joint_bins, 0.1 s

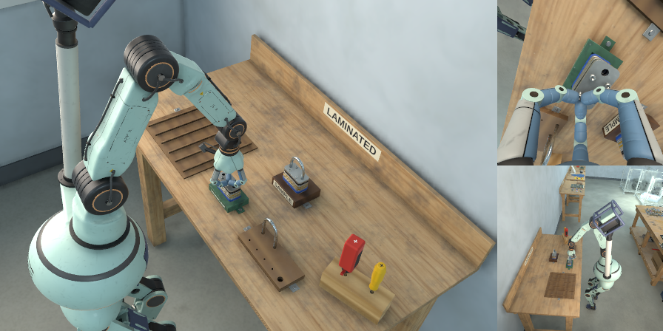R joints -11 13 127 -3 32 0, 351 71 79, 0 0 -100, 97 24 0, 4, tips 0 -11 132, 7 6 131, -8 5 131. Torso joints 268. Base. Camera -16 -995 1317, 26 65 -71, 94 -33 5

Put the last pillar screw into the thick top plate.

128 128 128 128 128 128 0 128 128 128 128 128 128 128 128 128 128 128 128 128
